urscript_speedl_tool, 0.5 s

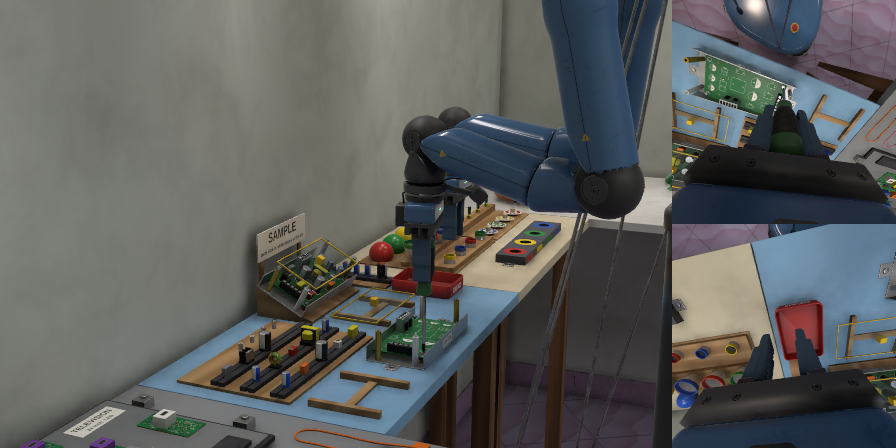R 239 525 2023, 0 100 0, -42 0 -91, 32. L 143 484 1605, 0 100 0, -26 0 -97, 31. Base. Camera 650, 0 24 97, 100 1 0

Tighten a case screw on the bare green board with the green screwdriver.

speedl(in_tool([0.000, 0.000, 0.000, 0.00, 0.00, 0.00]), a=5) # right
rq_move(167) # right
speedl(in_tool([0.001, 0.000, 0.014, 0.00, 0.00, 0.00]), a=5) # left
rq_move(255) # left
set_base([0.000, 0.000, 0.000])
